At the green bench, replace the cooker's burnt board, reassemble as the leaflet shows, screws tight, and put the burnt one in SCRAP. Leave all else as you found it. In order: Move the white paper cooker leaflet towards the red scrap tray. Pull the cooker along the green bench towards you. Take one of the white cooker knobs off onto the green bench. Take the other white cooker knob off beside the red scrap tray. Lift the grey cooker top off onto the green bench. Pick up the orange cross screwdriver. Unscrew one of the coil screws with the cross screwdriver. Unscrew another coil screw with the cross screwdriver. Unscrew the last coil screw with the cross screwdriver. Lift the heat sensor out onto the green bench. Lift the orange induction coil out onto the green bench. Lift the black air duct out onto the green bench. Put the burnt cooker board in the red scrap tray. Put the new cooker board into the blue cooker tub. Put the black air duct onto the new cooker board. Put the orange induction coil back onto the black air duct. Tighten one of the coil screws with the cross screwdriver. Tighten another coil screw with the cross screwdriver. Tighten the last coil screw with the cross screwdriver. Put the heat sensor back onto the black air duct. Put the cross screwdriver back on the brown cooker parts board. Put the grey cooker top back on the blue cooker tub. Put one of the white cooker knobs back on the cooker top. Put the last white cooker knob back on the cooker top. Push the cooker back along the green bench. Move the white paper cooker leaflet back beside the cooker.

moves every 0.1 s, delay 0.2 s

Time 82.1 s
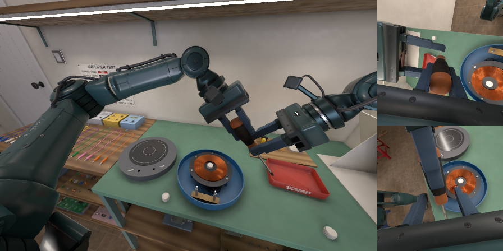C531 R542551315434571525535499594056e625537245 L536548317562575477430566526029e430528325

R542515477489515489500 L499516509515521514500
R547529473486520486500 L499523515521532522500
R549533471485522485500 L499525518524535525500e552482498
R548533470484522485500 L498524519524536525500e551482494
R548531470484522485500 L498522520524536525500e548485491
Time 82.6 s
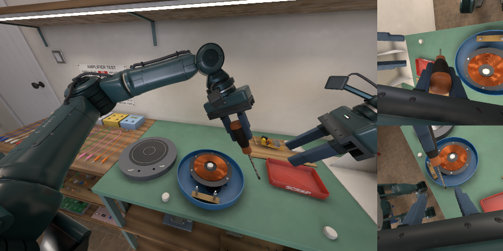C531 R564556304452584526556507583056e630536229 L535555321536591478432541560029e446523326

R548531469484522484500 L499517517519528519500e536490492
R547531469485521484500 L499508509510514510500
R547530469485521484500
R547529469484521485500e501503483
R537523475488517488500 L501500500
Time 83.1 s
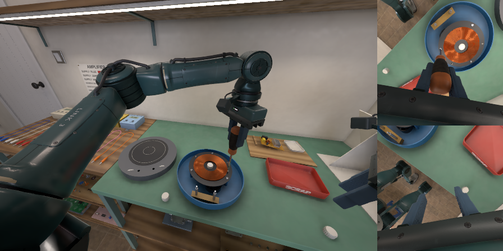C531 R586571289482597515583507555056e632537218 L535563328500600499460500592029e460519323

R518511487494508494500
R504503497498502498500
hold
hold
L505512502
